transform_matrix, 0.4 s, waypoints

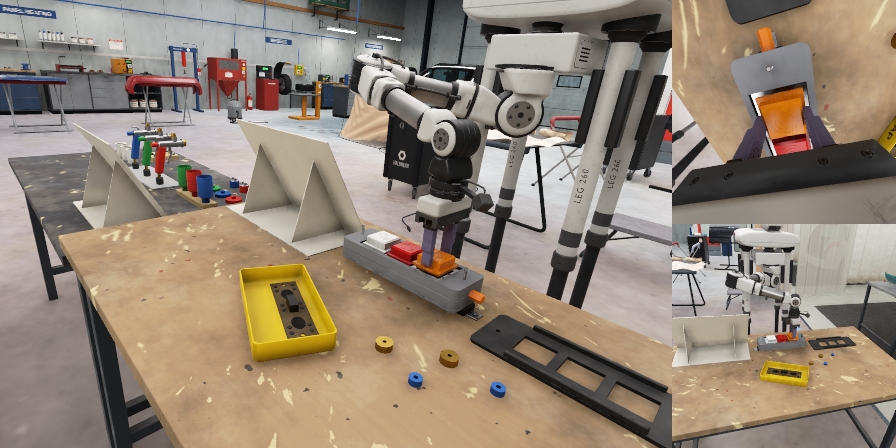R 601 75 88, 0 0 -100, 100 2 0, 51. Base. Camera 1222 463 407, -63 -69 -36, -75 65 6
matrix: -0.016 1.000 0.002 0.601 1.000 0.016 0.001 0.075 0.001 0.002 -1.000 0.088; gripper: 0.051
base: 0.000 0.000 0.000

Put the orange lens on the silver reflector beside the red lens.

matrix: -0.017 1.000 0.003 0.601 1.000 0.017 0.001 0.075 0.001 0.003 -1.000 0.079; gripper: 0.045
